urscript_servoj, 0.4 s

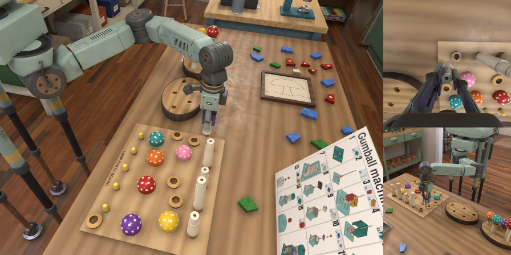R joints -51 101 82 96 78 96 137, 747 22 106, 1 0 -100, -5 -100 0, 20. Torso joints 590. Base. Camera 759 -581 689, -7 70 -71, 99 15 5
servoj([-0.8987, 1.7679, 1.4345, 1.6732, 1.3632, 1.6790, 2.3889])
rq_move(212)
set_torso([0.590])
set_base([0.000, 0.000, 0.0000])

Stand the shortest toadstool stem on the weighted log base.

servoj([-1.1441, 1.7632, 1.3800, 1.8226, 1.3302, 1.7067, 2.4219])
rq_move(228)
